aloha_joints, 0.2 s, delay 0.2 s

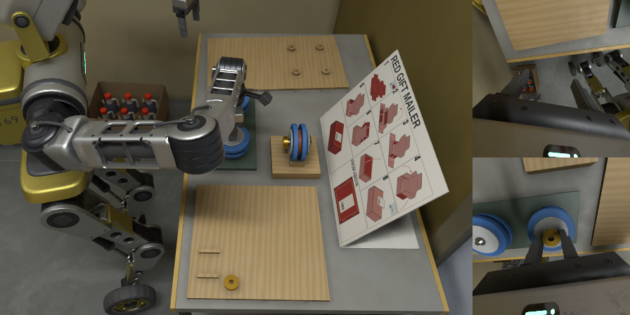R joints 106 29 -112 102 -78 73 76, 431 -99 92, -1 1 -100, -14 -99 0, 32. L joints 104 70 -99 110 -84 92 5, 400 322 141, 0 0 -100, -58 -82 0, 83. Torso joints 415. Base. Camera 269 -777 909, 15 58 -80, 97 -25 0
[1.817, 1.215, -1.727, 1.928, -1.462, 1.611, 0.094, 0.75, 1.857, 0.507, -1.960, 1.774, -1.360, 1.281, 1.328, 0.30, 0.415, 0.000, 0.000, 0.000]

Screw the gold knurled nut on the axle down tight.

[1.816, 1.215, -1.728, 1.928, -1.463, 1.610, 0.094, 0.75, 1.901, 0.490, -2.020, 1.776, -1.328, 1.234, 2.196, 0.24, 0.416, 0.000, 0.000, 0.000]
